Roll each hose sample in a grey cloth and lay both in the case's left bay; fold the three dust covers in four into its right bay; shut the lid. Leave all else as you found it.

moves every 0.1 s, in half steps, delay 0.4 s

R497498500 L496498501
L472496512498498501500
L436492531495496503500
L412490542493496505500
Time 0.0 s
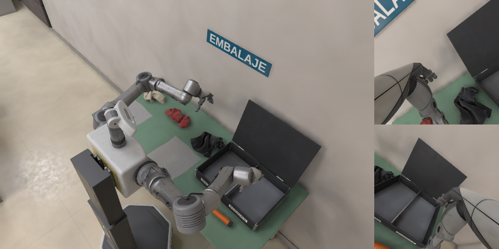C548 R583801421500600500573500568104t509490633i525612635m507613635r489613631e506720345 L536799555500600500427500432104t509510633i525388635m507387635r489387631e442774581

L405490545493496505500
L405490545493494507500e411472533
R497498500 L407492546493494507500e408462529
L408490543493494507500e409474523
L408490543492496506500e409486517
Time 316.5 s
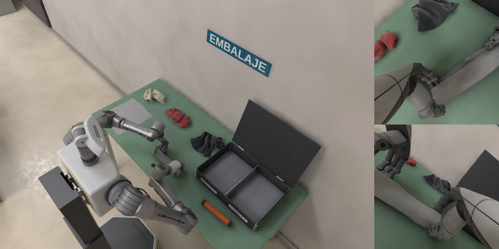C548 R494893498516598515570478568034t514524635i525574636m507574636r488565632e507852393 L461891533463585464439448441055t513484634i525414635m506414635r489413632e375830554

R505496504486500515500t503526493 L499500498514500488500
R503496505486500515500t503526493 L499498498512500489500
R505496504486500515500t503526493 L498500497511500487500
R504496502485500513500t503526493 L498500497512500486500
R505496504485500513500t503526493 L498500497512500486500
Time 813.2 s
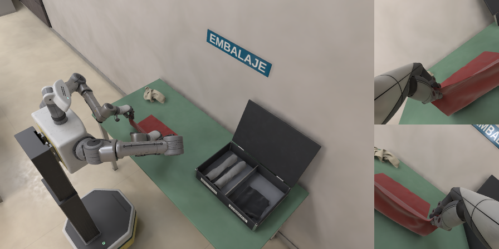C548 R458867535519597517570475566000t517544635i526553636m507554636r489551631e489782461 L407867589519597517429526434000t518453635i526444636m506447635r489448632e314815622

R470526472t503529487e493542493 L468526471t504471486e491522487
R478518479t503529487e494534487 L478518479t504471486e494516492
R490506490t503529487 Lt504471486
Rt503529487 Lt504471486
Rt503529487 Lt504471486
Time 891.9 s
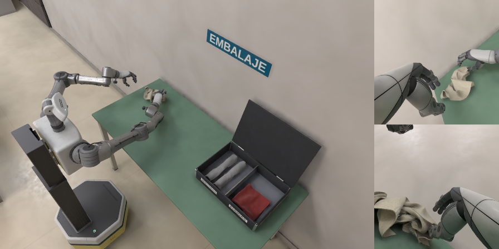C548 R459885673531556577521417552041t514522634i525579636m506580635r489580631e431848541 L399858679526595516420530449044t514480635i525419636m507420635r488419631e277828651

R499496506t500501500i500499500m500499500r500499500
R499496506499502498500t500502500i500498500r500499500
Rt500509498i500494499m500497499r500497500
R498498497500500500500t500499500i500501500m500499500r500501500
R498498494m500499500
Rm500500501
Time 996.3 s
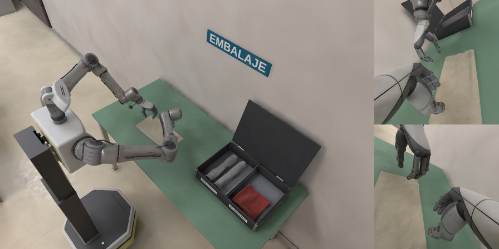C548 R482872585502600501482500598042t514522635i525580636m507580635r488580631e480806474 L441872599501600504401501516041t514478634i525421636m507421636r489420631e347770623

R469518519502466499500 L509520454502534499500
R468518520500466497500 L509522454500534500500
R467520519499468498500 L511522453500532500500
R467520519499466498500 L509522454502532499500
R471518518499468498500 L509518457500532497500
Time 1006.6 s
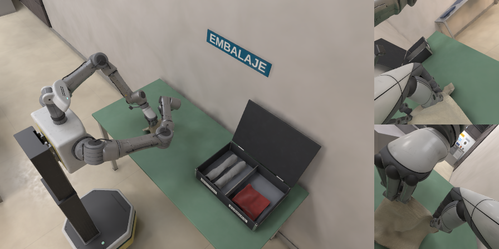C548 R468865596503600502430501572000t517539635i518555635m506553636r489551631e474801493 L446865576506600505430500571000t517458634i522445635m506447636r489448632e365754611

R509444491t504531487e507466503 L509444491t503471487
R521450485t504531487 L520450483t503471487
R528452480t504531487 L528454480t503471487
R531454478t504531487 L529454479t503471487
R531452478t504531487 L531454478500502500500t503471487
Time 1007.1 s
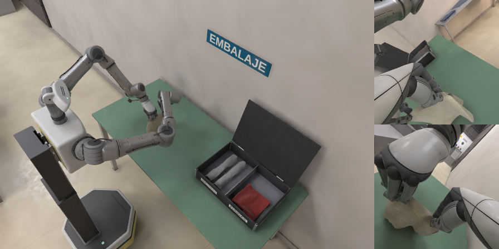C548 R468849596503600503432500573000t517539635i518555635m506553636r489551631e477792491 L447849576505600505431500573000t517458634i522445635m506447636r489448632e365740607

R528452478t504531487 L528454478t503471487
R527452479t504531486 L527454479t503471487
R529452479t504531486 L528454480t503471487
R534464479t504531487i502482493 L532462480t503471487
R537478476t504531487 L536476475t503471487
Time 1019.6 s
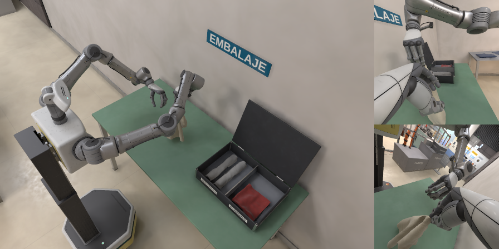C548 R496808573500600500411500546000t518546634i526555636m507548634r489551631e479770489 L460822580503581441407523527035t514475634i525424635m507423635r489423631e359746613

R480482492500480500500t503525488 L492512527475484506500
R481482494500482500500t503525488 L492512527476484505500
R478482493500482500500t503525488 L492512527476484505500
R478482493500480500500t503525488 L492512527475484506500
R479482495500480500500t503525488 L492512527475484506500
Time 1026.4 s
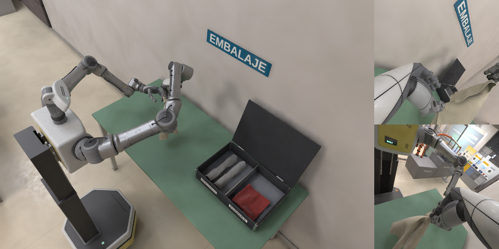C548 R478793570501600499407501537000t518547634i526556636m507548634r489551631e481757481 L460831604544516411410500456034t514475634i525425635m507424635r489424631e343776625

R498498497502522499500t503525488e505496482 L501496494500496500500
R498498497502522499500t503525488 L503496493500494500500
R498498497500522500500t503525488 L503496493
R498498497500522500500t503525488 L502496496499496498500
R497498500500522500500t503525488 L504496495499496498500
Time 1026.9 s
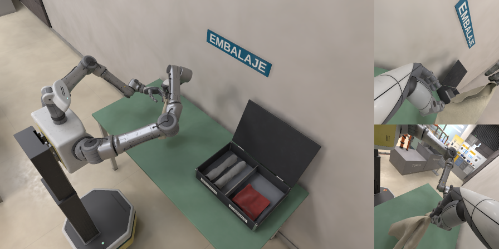C548 R478793570500600499417500556000t518547634i526556636m507548634r489551631e483756474 L461830603547516413412500452034t514475634i525425635m507424635r489424631e341776626

R499498498502522499500t503525488 L503496493500496500500
R498498497502522499500t503525488e501490484 L503496493502496499500
R498498497500522500500t503525488 L501496494500496500500
R496498498501522502500t503525488 L501496494500496500500
R498498497500522500500t503525488 L503496493500496500500
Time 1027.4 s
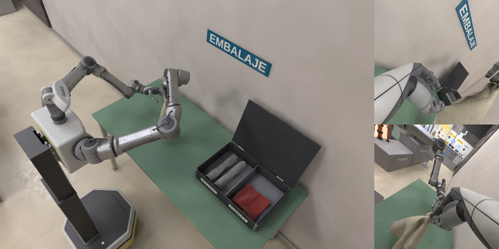C548 R478793570500600499431501572000t518547634i526556636m507548634r489551631e484754468 L463830602551515415414500449034t514475634i525425635m507424635r489424631e340778626

R498498497502522499500t503525488 L503496493500496500500
R497498500502522499500t503525488 L503496493500496500500
R499498498500522500500t503525488 L501498494500496500500
R498496497500522500500t503525488 L501496494499496498500
R496498498500516500500t503525488 L501496494499496498500
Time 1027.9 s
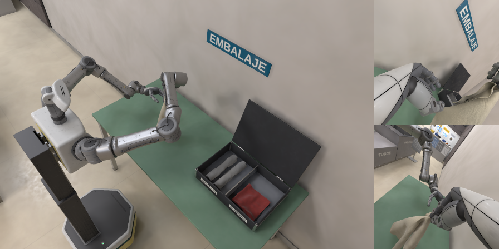C548 R478793570500600499447501585000t518547634i526556636m507548634r489551631e484751463 L464829601554515417416500446034t514475634i525425635m507424635r489424631e340779626

R499498498502508499500t503525488
R499498498t503525488
Rt503525488
Rt503525488
Rt503525488
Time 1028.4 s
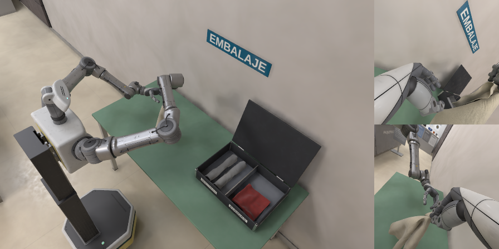C548 R478793570500600500463500593000t518547634i526556636m507548634r489551631e484749460 L465829600557514419418500443034t514475634i525425635m507424635r489424631e339780626

Rt503525488
R497498500t503525488
Rt503525488
Rt503525488 L498498497
Rt503525488
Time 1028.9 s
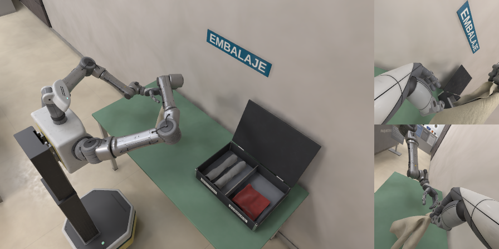C548 R478793570500600500464500593000t518547634i526556636m507548634r489551631e484749459 L465829600557514419418500443034t514475634i525425635m507424635r489424631e339780626

Rt503525488
Rt503525488
Rt503525488
Rt503525488
Rt503525488
Rt503525488
Rt503525488
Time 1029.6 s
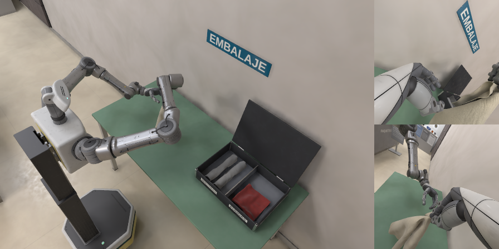C548 R478793570500600500464500593000t518547634i526556636m507548634r489551631e484749460 L465829600557514419418500443034t514475634i525425635m507424635r489424631e339780626

Rt503525488
Rt503525488
Rt503525488
Rt503525488
Rt503525488
Rt503525488
Rt503525488
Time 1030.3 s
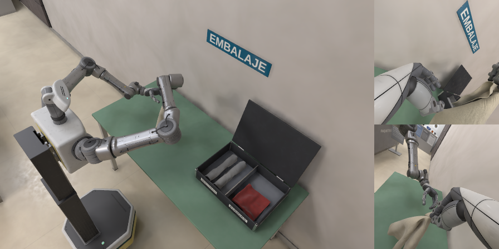C548 R478793570500600500464500593000t518547634i526556636m507548634r489551631e484749460 L465829600557514419418500443034t514475634i525425635m507424635r489424631e339780626

Rt503525488
Rt503525488
Rt503525488
Rt503525488
Rt503525488
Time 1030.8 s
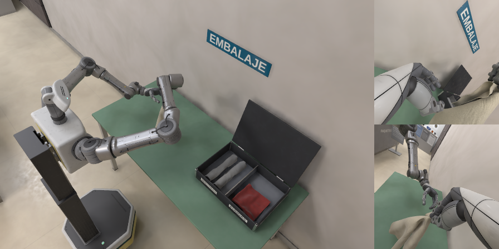C548 R478793570500600500464500593000t518547634i526556636m507548634r489551631e484749460 L465829600557514419418500443034t514475634i525425635m507424635r489424631e339780626

Rt503525488
Rt503525488
Rt503525488
Rt503525488 L501494494500502500500t500498500i500501500m500502500r500503500
Rt503525488 L511488487499510498500t501496500i500504500m500505500r500505500
Rt503525488 L519484482499518498500
Rt503525488 L521484481497522500500t499500500i500499500m500501500
Rt503525488 L521484478497524500500t500492498i500504499m500502499
Rt503525488 L520484476497524500500t500499500i500501500m500501500
Rt503525488 L521482478497522500500t500497500m500501500
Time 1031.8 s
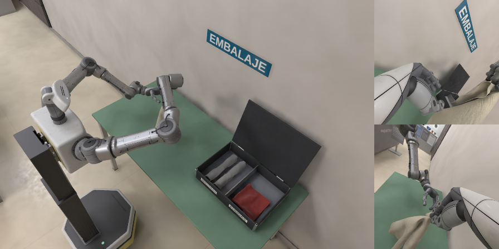C548 R478793570501600500464500593000t518547634i526556636m507548634r489551631e484749460 L467827598551513415414500449027t515471634i525428635m507428635r489428631e343779625

Rt503525488 L521482478496522498500t500490498i499505499m500504499
Rt503525488 L518484477498520497500t500501500i500500501m500500501
Rt503525488 L517486478499514498500t499503501m500499501
Rt503525488 L515490477500510500500i501497501m500498501
Rt503525488 L514492478500508500500
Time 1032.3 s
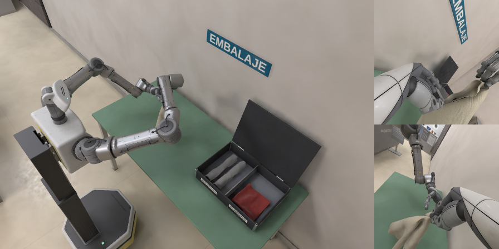C548 R478793570500600500464500593000t518547634i526556636m507548634r489551631e484749460 L473823592531510405405499469021t516467633i525430635m506430635r489429631e358776619

Rt503525488 L514492478497506500500
Rt503525488 L514492478499506498500
Rt503525488 L511492480499506498500
Rt503525488 L504494488500504500500
Rt503525488 L499498496
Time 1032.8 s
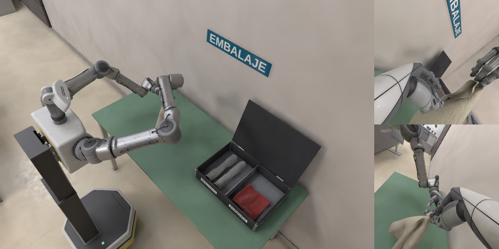C548 R478793570500600500464500593000t518547634i526556636m507548634r489551631e484749460 L477821586520509403402500480024t515470634i525429636m507429636r489429631e366777614

Rt503525488
Rt503525488
Rt503525488
Rt503525488
Rt503525488 L496498501
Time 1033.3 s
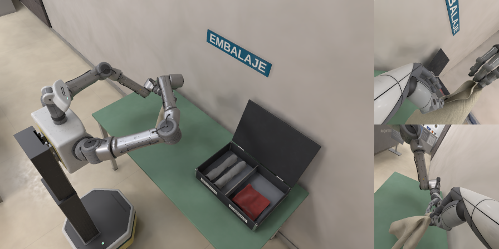C548 R478793570500600500464500593000t518547634i526556636m507548634r489551631e484749460 L479820584517509402402500483024t515470634i525429636m507429636r489429631e369778612

Rt503525488 L494498502
Rt503525488
Rt503525488
Rt503525488
Rt503525488
Rt503525488
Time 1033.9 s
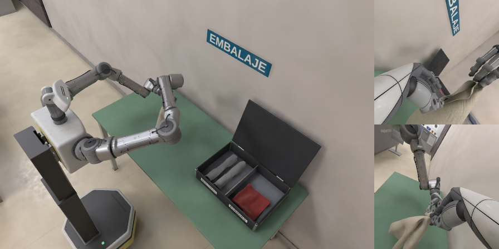C548 R478793570500600500464500593000t518547634i526556636m507548634r489551631e484749459 L479820584517509402402500483024t515470634i525429636m507429636r489429631e369778612

Rt503525488
Rt503525488
Rt503525488
Rt503525488
Rt503525488
Rt503525488 L501496494
Rt503525488 L505496487e521504488
Rt503525488 L509496481
Rt503525488 L511496480
Rt503525488 L509498481
Rt503525488 L510498483
Rt503525488 L510496483
Rt503525488 L509496481499500498500
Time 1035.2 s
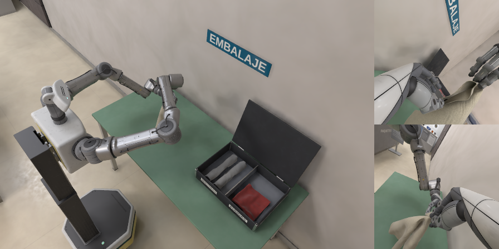C548 R478793570500600500464500593000t518547634i526556636m507548634r489551631e484749460 L481820581517509402402500483024t515470634i525429636m507429636r489429631e371777610

Rt503525488 L507496483
Rt503525488 L507498483
Rt503525488 L505504487
Rt503525488 L503512493
Rt503525488 L499516496
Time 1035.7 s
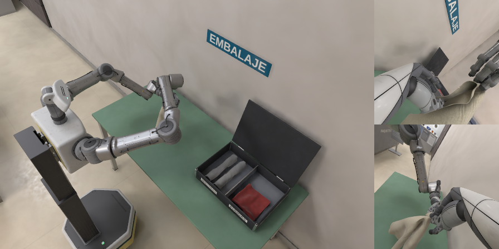C548 R478793570500600500464500593000t518547634i526556636m507548634r489551631e484749460 L485820577517509402401500483024t515470634i525429636m507429636r489429631e374778608

Rt503525488 L499518496
Rt503525488 L500516497
Rt503525488 L499518496
Rt503525488 L499518496
Rt503525488 L499516496
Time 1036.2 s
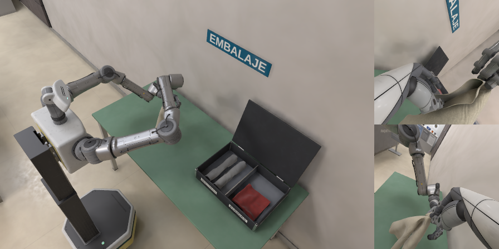C548 R478793570500600500464500593000t518547634i526556636m507548634r489551631e484749460 L487823574517509402401500483024t515470634i525429636m507429636r489429631e375782606

Rt503525488 L498510497
Rt503525488
Rt503525488
Rt503525488 L496498501
Rt503525488
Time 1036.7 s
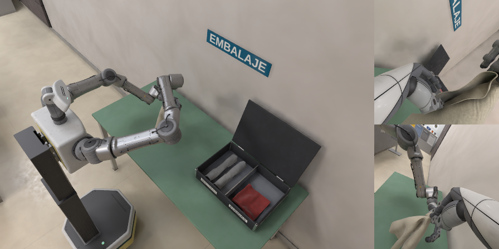C548 R478793570500600500464500593000t518547634i526556636m507548634r489551631e484749459 L488828574517509402401500483024t515470634i525429636m507429636r489429631e377786605

Rt503525488
Rt503525488
Rt503525488
Rt503525488
Rt503525488
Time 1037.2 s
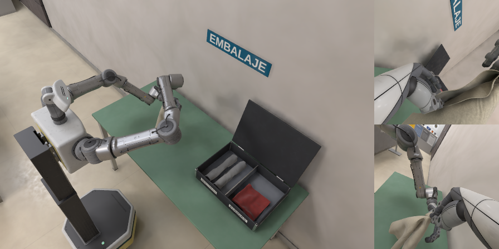C548 R478793570500600500464500593000t518547634i526556636m507548634r489551631e484749459 L488828574517509402401500483024t515470634i525429636m507429636r489429631e377786604

Rt503525488
Rt503525488
Rt503525488 Lt500497500i500502500m500502500r500501500
Rt503525488 Lt501494500i500506500m500506500r500505500
Rt503525488 Lt501494500
Rt503525488 Lt501495500i500506500m500506500r500505500
Rt503525488 Lt501495500i500506500m500506500r500505500
Rt503525488 Lt501495500i500506500m500506500r500505500
Rt503525488 Lt501495500i500506500m500506500r500505500
Rt503525488 Lt501495500i499506500m500506500r500505500
Rt503525488 Lt501495500i499506500m500506500r500505500
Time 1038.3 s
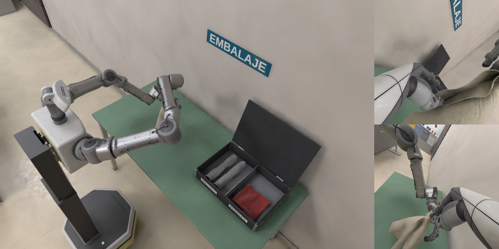C548 R478793570500600500464500593000t518547634i526556636m507548634r489551631e484749460 L488828574517509402401500483011t516463634i525436636m506436636r489434631e377786605

Rt503525488 Lt501495500i500507499m500506499r500505500
Rt503525488 Lt501493499r500506500
Rt503525488 Lt501491498i499506498r500506500
Rt503525488 Lt503479493i497511496m499509496
Rt503525488 Lt504469487i495516493m499511495
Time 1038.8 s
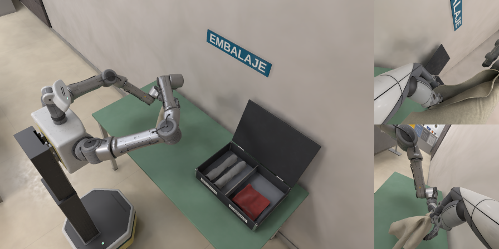C548 R478793570500600500464500593000t518547634i526556636m507548634r489551631e484749460 L488828574517509402401500483000t517459635i525443636m507444637r489442632e377786605

Rt503525488 Lt504466485i495518492m499511495
Rt503525488 Lt504467485m499510495
Rt503525488 Lt504467485
Rt503525488 Lt504467485
Rt503525488 Lt504468485
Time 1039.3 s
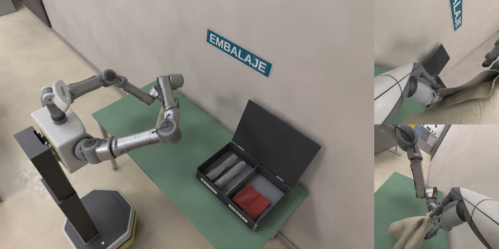C548 R478793570500600500464500593000t518547634i526556636m507548634r489551631e484749460 L488828574517509402401500483000t517458635i526447635m507448636r489449632e377786605

Rt503525488 Lt504468485
Rt503525488 Lt504468485
Rt503525488 Lt504468485
Rt503525488 Lt504468485
Rt503525488 Lt504468485
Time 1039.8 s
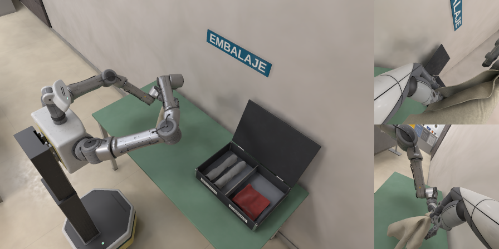C548 R478793570500600500464500593000t518547634i526556636m507548634r489551631e484749460 L488828574517509402401500483000t517457635i524445636m506451635r489449632e377786605

Rt503525488 Lt504468485
Rt503525488 Lt504468485
Rt503525488 Lt504468485
Rt503525488 Lt504468485
Rt503525488 Lt504468485
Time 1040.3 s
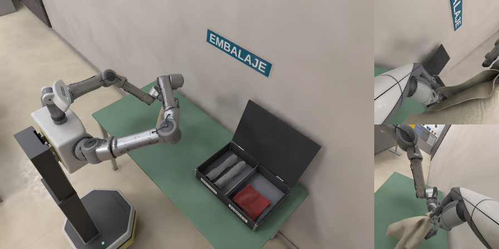C548 R479793570500600500464500593000t518547634i526556636m507548634r489551631e484749459 L488828574517509402401500483000t517457635i524445636m506451635r489449632e377786604

Rt503525488 Lt504468485
Rt503525488 Lt504468485
Rt503525488 Lt504468485
Rt503525488 Lt504469486
Rt503525488 Lt502479491i498511495m501499498r500495500
Rt503525488 Lt500498497i500496499m501488500r500488500
Rt503525488 Lt498510499i501487500m501486501r500484500
Rt503525488 Lt498514500i500484500m500483502r500488500
Rt503525488 Lt498514501i500489499m500486501r500492500
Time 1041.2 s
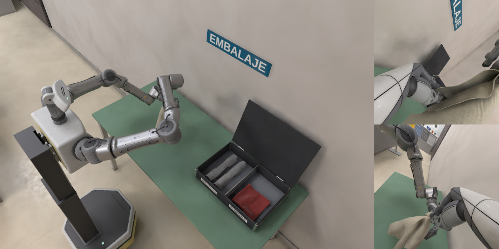C548 R478793570500600500464500593000t518547634i526556636m507548634r489551631e484749459 L488828574517509402401500483000t517457635i524445636m506451634r489449632e377786605

Rt503525488 Lt499506500i500497499m500493500
Rt503525488 Lt500501500m500499500
Rt503525488 L494496499t500499500
Rt503525488 L494490502
Rt503525488 L491486504t500499500
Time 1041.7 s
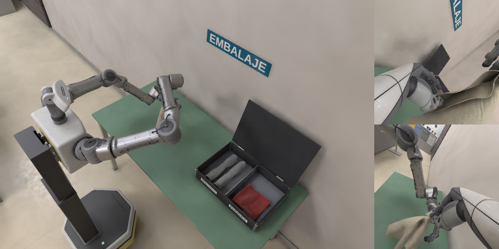C548 R478793570500600500464500593000t518547634i526556636m507548634r489551631e484749459 L488828574517509402401500483022t515468634i525429635m506431635r489432631e377786604

Rt503525488 L490484507
Rt503525488 L490484507
Rt503525488 L492488503
Rt503525488
Rt503525488
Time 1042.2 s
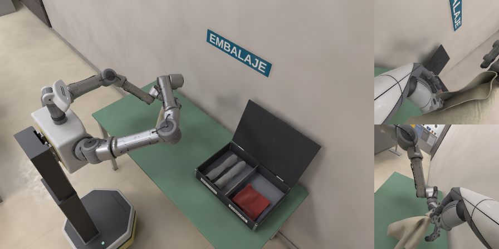C548 R479793570500600500464500593000t518547634i526556636m507548634r489551631e484749459 L487827575517509402402500483020t516468634i525431635m506431635r489431631e376784606

Rt503525488 Lt500499500m500502500r500502500
Rt503525488 Lt501496500i500503500m500505500r500505500
Rt503525488 Lr500505500
Rt503525488 Lt501496500i500503500m500505500r500505500
Rt503525488 Lt501496500i500503500m500505500r500505500
Rt503525488 Li500503500m500505500r500505500
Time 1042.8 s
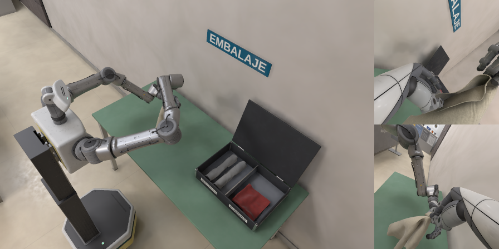C548 R479793570500600500464500593000t518547634i526556636m507548634r489551631e484749459 L487825575517509402402500483019t516467634i525431635m506432635r489431631e375783606

Rt503525488 Lt501497500i500504500m500505500r500505500
Rt503525488 Lt501497500i500504500m500505500r500506500
Rt503525488 Lt501497500i500504500m500505500r500506500
Rt503525488 Lt501497501i500504501m500505500r500506500
Rt503525488 Lt501497501i500504501m500505500r500505500
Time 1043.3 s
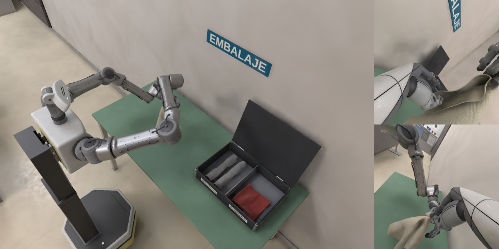C548 R478793570500600500464500593000t518547634i526556636m507548634r489551631e484749460 L487825575517509402401500483007t517461634i525436635m506440635r489440632e375783606

Rt503525488 Lt501495500i500505500
Rt503525488 Lt501493500i500507499
Rt503525488 Lt501492499
Rt503525488 Lt502484495i498508497m499507496
Rt503525488 Lt503473489i496515494m499511494
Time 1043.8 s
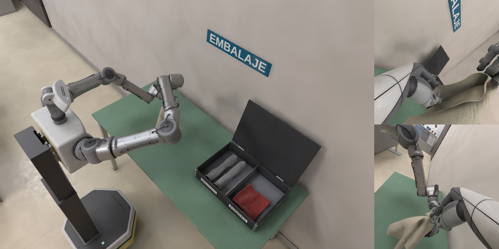C548 R478793570500600500464500593000t518547634i526556636m507548634r489551631e484749460 L487825575517509402401500483000t517459635i525441636m507445637r489448632e375783606

Rt503525488 Lt504466484i495518492m499513493
Rt503525488 Lt504467485
Rt503525488 Lt504468485
Rt503525488 Lt504469486
Rt503525488 Lt504469486i498519492
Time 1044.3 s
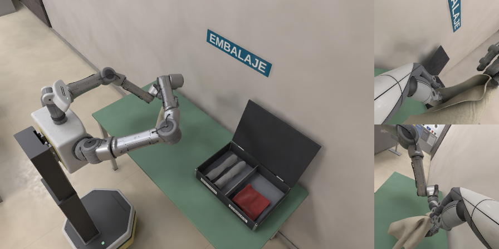C548 R478793570500600500464500593000t518547634i526556636m507548634r489551631e484749459 L487825575517509402401500483000t517455635i526445636m506446637r489449632e375783606

Rt503525488 Lt504469486
Rt503525488 Lt504469486
Rt503525488 Lt504469485
Rt503525488 Lt504469485
Rt503525488 Lt504469485
